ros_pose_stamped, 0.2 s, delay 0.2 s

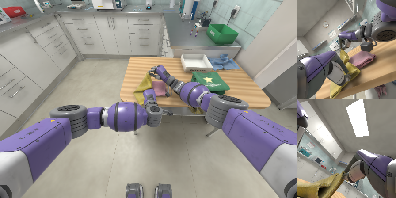R 701 -10 907, 59 70 -41, 26 32 91, 0, tips 15 38 125, 16 53 126, 6 45 63, -10 43 56. L 548 -15 827, 50 4 -87, -86 -14 -50, 0, tips 16 -40 122, 17 -57 124, 7 -45 62, -10 -43 56. Base. Head 0 52. Camera 161 0 1310, 62 0 -78, 0 -100 0
right_pose: {position: {x: 0.7009, y: -0.0103, z: 0.9070}, orientation: {x: 0.284, y: 0.789, z: 0.512, w: 0.188}}
right_gripper: {position: 0.0000}
right_thumb: {thumb_x: 0.0154, thumb_y: 0.0375, thumb_z: 0.1252}
right_index: {index_x: 0.0163, index_y: 0.0530, index_z: 0.1260}
right_middle: {middle_x: 0.0061, middle_y: 0.0448, middle_z: 0.0628}
right_ring: {ring_x: -0.0098, ring_y: 0.0434, ring_z: 0.0556}
left_pose: {position: {x: 0.5477, y: -0.0149, z: 0.8274}, orientation: {x: -0.732, y: 0.631, z: -0.180, w: 0.183}}
left_gripper: {position: 0.0000}
left_thumb: {thumb_x: 0.0161, thumb_y: -0.0401, thumb_z: 0.1221}
left_index: {index_x: 0.0166, index_y: -0.0567, index_z: 0.1236}
left_middle: {middle_x: 0.0069, middle_y: -0.0451, middle_z: 0.0625}
left_ring: {ring_x: -0.0098, ring_y: -0.0428, ring_z: 0.0556}
base: {forward: 0.0000, left: 0.0000, turn_left: 0.000}
head: {pan: -0.002, tilt: 0.902}

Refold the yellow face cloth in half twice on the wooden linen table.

right_pose: {position: {x: 0.7010, y: -0.0103, z: 0.9070}, orientation: {x: 0.284, y: 0.789, z: 0.511, w: 0.189}}
right_thumb: {thumb_x: 0.0158, thumb_y: 0.0510, thumb_z: 0.1206}
right_index: {index_x: 0.0183, index_y: 0.0393, index_z: 0.1211}
right_middle: {middle_x: 0.0061, middle_y: 0.0441, middle_z: 0.0633}
right_ring: {ring_x: -0.0098, ring_y: 0.0428, ring_z: 0.0556}
left_pose: {position: {x: 0.5453, y: -0.0150, z: 0.8270}, orientation: {x: -0.687, y: 0.676, z: -0.227, w: 0.137}}
left_gripper: {position: 0.0006}
left_thumb: {thumb_x: 0.0159, thumb_y: -0.0433, thumb_z: 0.1209}
left_index: {index_x: 0.0175, index_y: -0.0509, index_z: 0.1216}
left_middle: {middle_x: 0.0068, middle_y: -0.0451, middle_z: 0.0624}
left_ring: {ring_x: -0.0098, ring_y: -0.0419, ring_z: 0.0562}
base: {forward: 0.0001, left: 0.0001, turn_left: 0.000}
